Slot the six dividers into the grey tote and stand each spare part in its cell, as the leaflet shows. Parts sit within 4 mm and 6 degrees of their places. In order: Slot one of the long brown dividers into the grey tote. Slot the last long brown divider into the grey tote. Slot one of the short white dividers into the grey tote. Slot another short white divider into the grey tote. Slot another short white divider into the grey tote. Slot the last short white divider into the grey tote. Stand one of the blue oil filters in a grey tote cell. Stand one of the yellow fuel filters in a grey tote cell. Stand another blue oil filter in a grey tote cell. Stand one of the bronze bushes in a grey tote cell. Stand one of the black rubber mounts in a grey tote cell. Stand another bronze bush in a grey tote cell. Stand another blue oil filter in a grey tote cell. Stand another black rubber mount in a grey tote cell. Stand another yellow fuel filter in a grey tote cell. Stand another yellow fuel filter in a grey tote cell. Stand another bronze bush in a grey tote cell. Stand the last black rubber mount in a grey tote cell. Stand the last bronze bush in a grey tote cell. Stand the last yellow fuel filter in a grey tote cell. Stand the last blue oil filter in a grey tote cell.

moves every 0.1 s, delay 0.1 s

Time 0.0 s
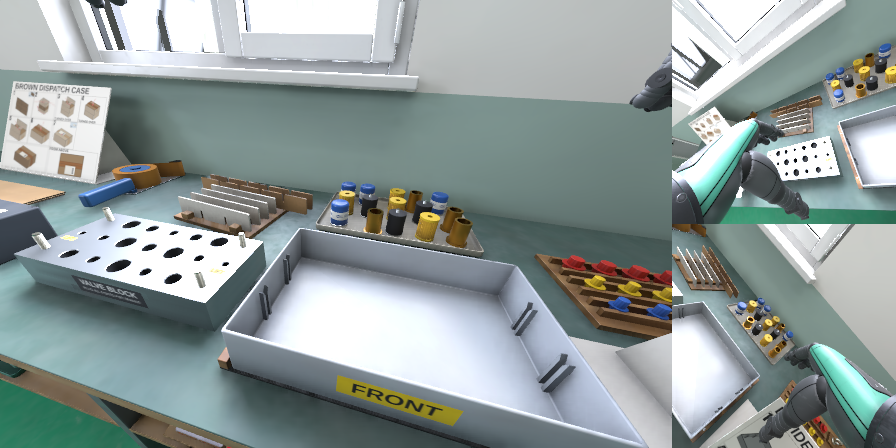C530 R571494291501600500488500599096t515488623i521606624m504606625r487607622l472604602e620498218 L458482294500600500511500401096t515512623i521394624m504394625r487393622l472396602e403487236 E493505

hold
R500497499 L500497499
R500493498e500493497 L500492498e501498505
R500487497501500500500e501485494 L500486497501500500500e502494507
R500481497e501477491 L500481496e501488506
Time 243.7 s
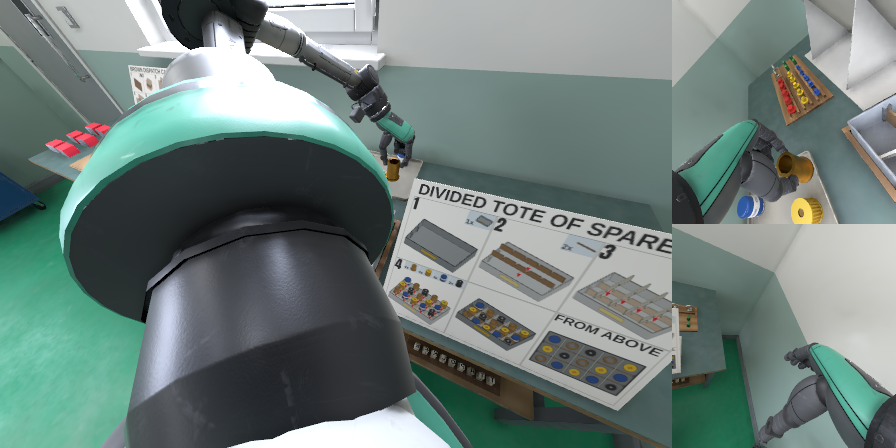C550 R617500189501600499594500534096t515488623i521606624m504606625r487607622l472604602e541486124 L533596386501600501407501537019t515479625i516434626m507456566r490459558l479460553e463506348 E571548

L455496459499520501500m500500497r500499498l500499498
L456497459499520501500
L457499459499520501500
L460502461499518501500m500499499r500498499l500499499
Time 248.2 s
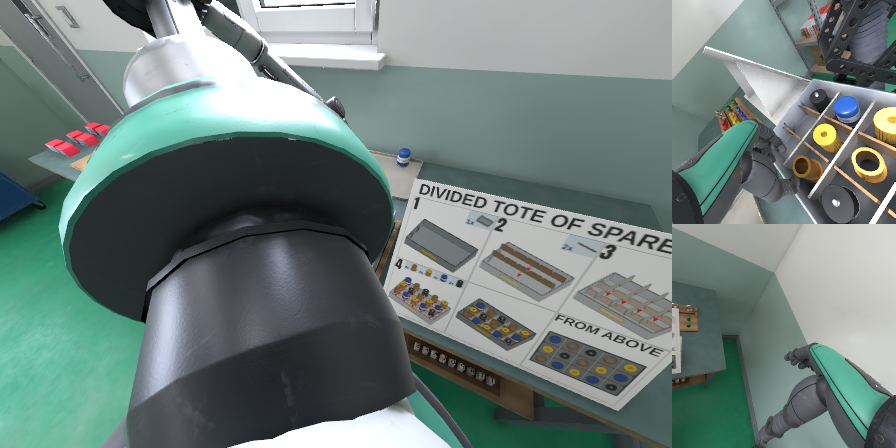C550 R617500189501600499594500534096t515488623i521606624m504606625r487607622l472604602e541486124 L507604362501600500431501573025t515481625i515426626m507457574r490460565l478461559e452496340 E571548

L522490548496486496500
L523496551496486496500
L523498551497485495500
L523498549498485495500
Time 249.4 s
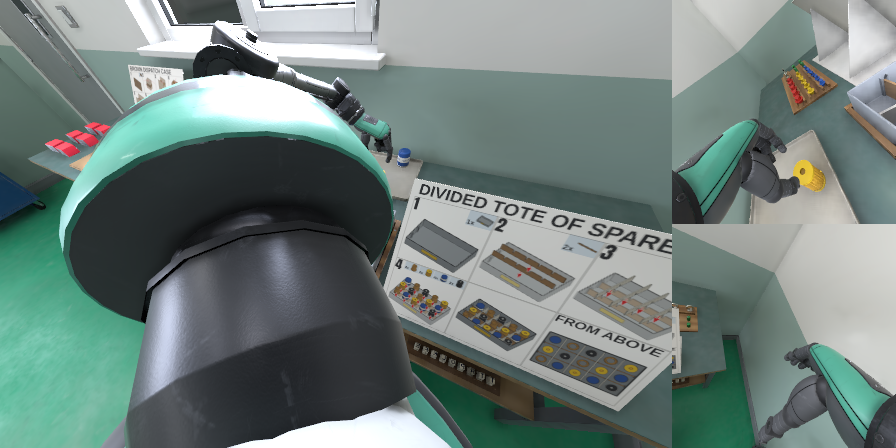C550 R617500189501600499594500534096t515488623i521606624m504606625r487607622l472604602e541486124 L526603402516598494408518535025t515481625i515426626m507457574r490460566l479461560e461524352 E571548

L501510500t499502500i500498500
L502520500t499506500i500493500
L502526499t500506500
L502525500500500501500
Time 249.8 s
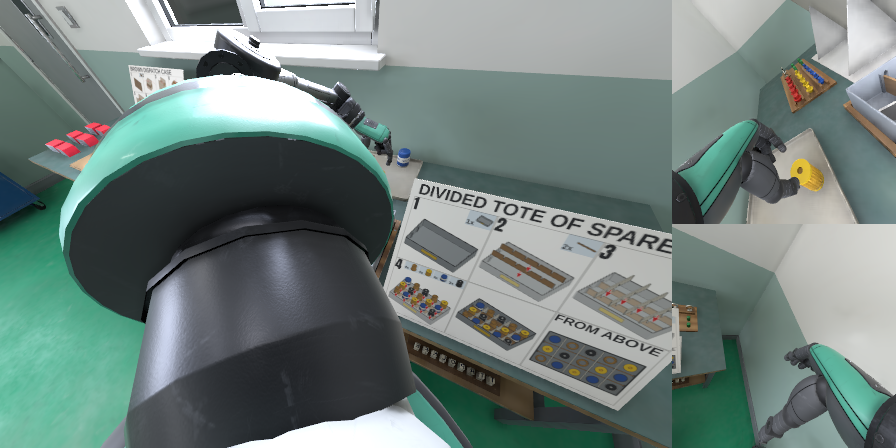C550 R617500189501600499594500534096t515488623i521606624m504606625r487607622l472604602e541486124 L526607402517598494408518536028t515483625i515423626m507457574r490460566l479461560e462527352 E571548

L501523499
L500519500
L500512500
hold
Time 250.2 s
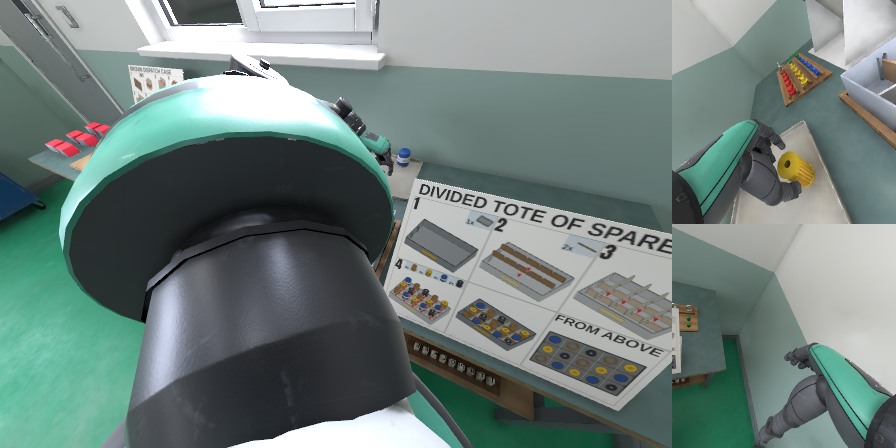C550 R617500189501600499594500534096t515488623i521606624m504606625r487607622l472604602e541486124 L527617402516599494408517535034t515487625i515419626m507457574r490460566l479461560e463534353 E571548

L500500500
hold
Lt500495500i500503500
Lt500493500i500505500
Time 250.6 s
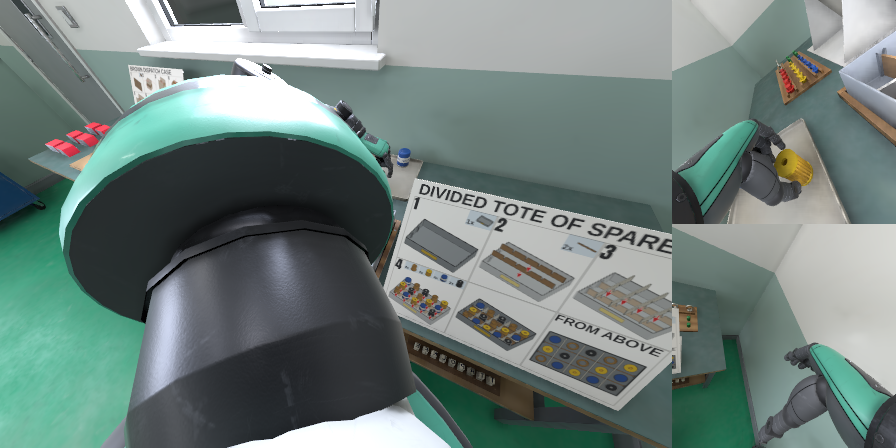C550 R617500189501600499594500534096t515488623i521606624m504606625r487607622l472604602e541486124 L527618402516599494408517535034t515487625i515419626m507457574r490460566l479461560e463535353 E571548

hold
Lt500495500i500506500
Lt500496500i500506500
Lt500496500i500506500
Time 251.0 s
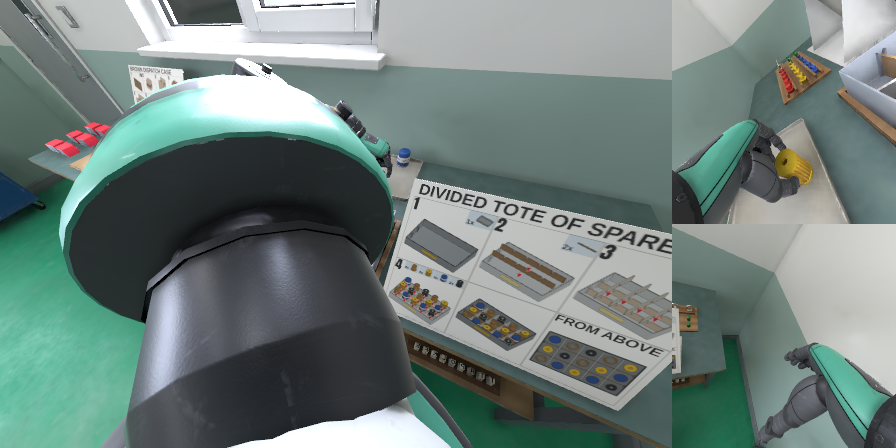C550 R617500189501600499594500534096t515488623i521606624m504606625r487607622l472604602e541486124 L527618402516599494408517535025t515481625i515424626m507457574r490460566l479461560e463535353 E571548

Lt500499500i500502500
Lt500495499i501506499l500500499
Lt500490498i501510498m500500497r500500497l500500497
Lt501488497i502512497l501500497
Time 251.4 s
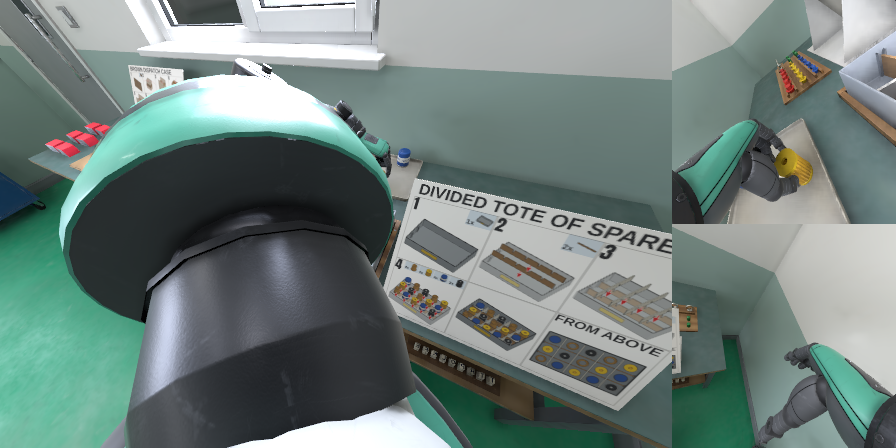C550 R617500189501600499594500534096t515488623i521606624m504606625r487607622l472604602e541486124 L527618402516599494408517535022t515479625i515427626m507457574r490460566l478461559e463535353 E571548

L500498500m500500497
L500489500t501487497i501512497m500500497r500500497l501499498
L500477499i501511498m500500497l501499498
L500462497500501500500m500500497r499500497l500500498
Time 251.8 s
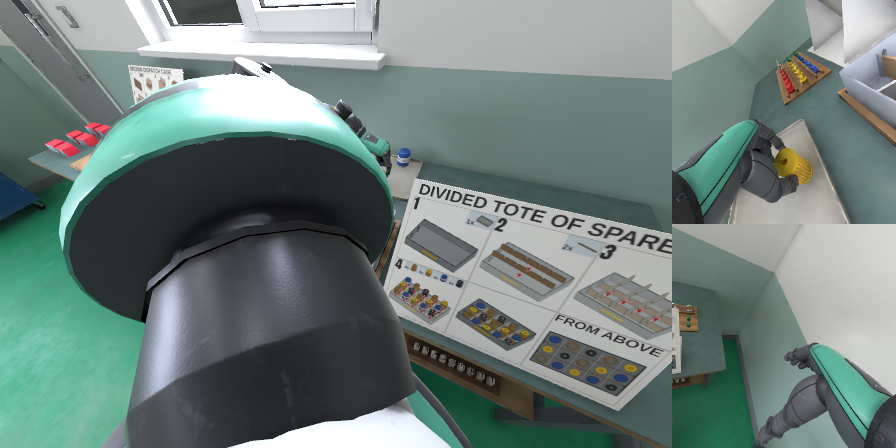C550 R617500189501600499594500534096t515488623i521606624m504606625r487607622l472604602e541486124 L527617402516599494408517535020t515478624i516429625m507456570r491460563l479461557e463534353 E571548

L499453492500503500500m500500497r499500497l500500498
L497457479500509500500
L495469465499515500500m500500497r500499497l500499498
L494483456499518500500
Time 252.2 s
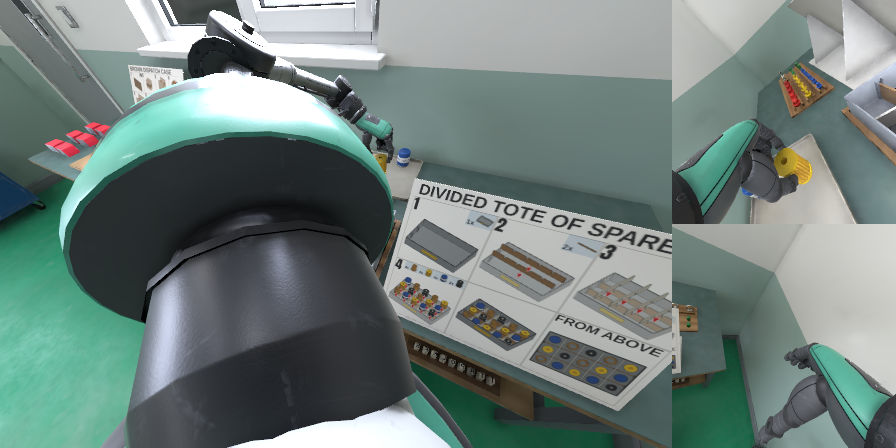C550 R617500189501600499594500534096t515488623i521606624m504606625r487607622l472604602e541486124 L526600398515599494410516540020t515478624i515429625m507456566r490460559l479460553e460519351 E571548

L494492454499519500500
L494497453499519500500m500499498r500499499l500499499
L495498453499519500500
L495497453499519500500
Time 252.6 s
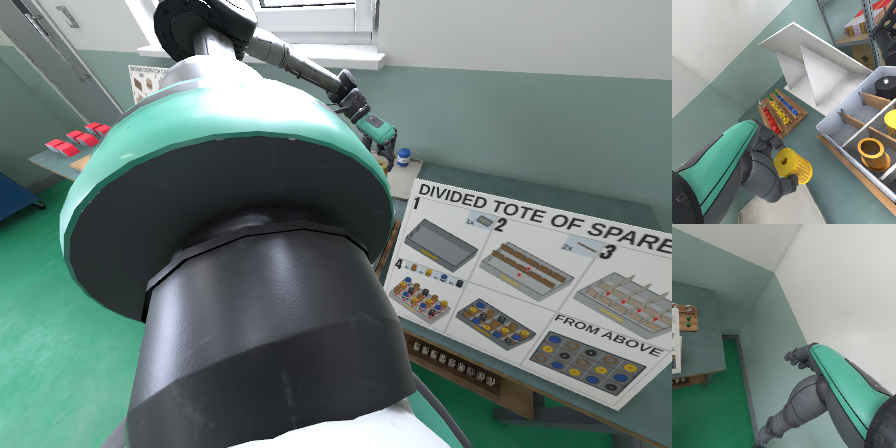C550 R617500189501600499594500534096t515488623i521606624m504606625r487607622l472604602e541486124 L524595380513599490423517562020t515478624i515429625m507456564r490459557l478459552e458509347 E571548

L494498453499520500500t502488498r500499499l500500499e494490494
L494501453499519500500
L495506456499518500500
L496513469499515500500
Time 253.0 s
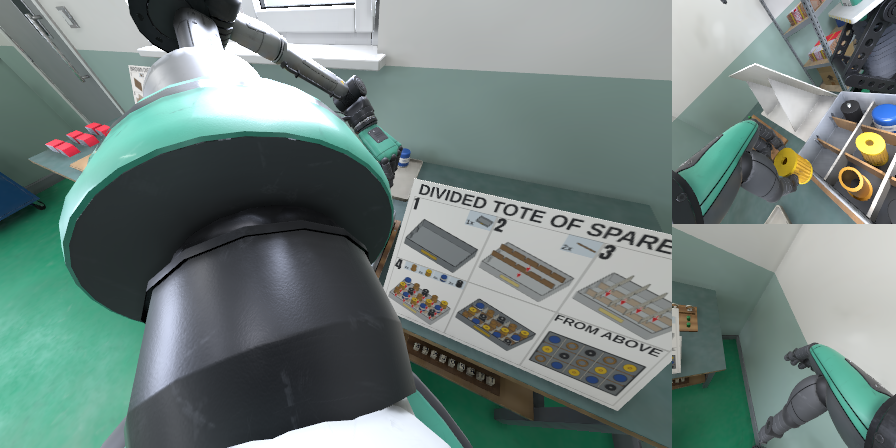C550 R617500189501600499594500534096t515488623i521606624m504606625r487607622l472604602e541486124 L522595363511599487440517578021t515478624i515429625m507455563r490458556l478458551e455503345 E571548

L499518484500511500500
L500513494
L500505499
hold
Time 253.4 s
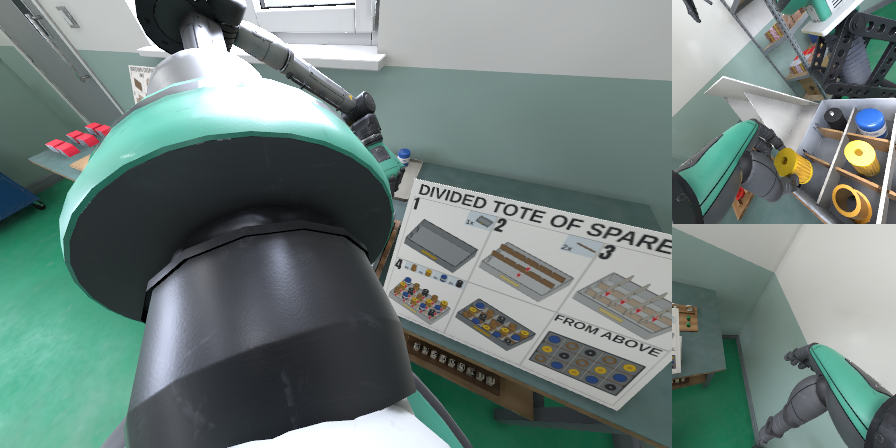C550 R617500189501600499594500534096t515488623i521606624m504606625r487607622l472604602e541486124 L521601352508599485455517588021t516478624i515429625m507455563r490458556l478458551e456505346 E571548

hold
L500509500
L500520501501500500500
L500528501502500500500
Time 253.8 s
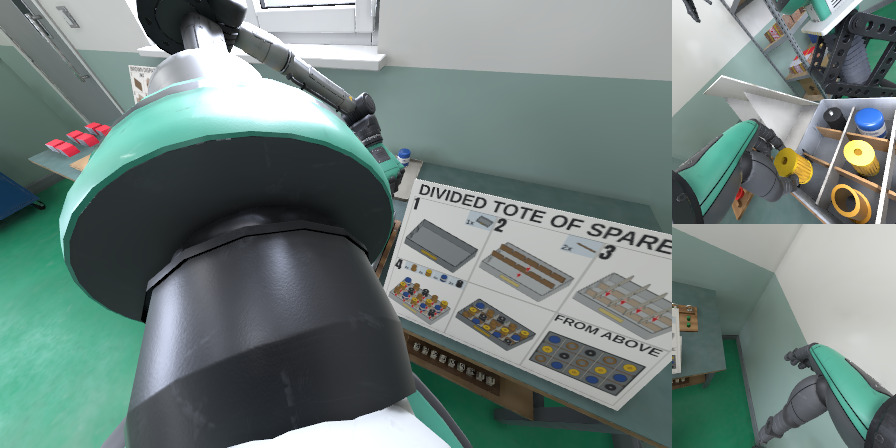C550 R617500189501600499594500534096t515488623i521606624m504606625r487607622l472604602e541486124 L521602352508599485455517588021t516478624i515429625m507455563r490458556l478458551e457506346 E571548

L501529501
L500524500502500500500
L500518500
L500512500
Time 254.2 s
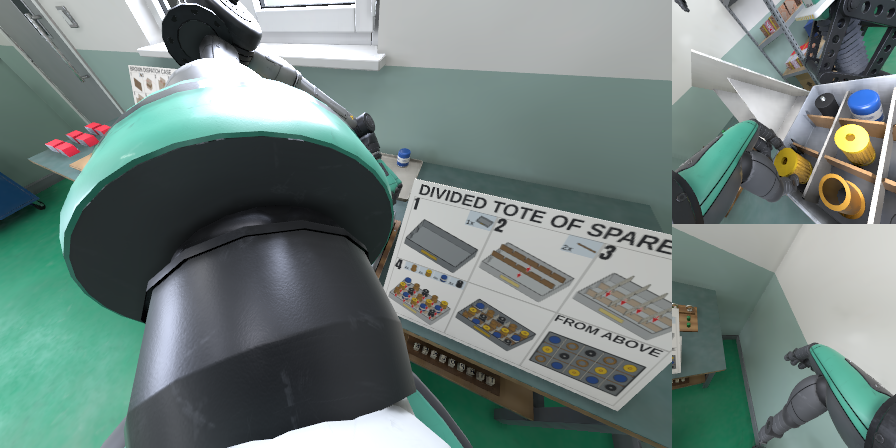C550 R617500189501600499594500534096t515488623i521606624m504606625r487607622l472604602e541486123 L521613352508599487455515588021t516478624i515429625m507455563r490458556l478458551e458513349 E571548

L500509499
L500504500
hold
hold
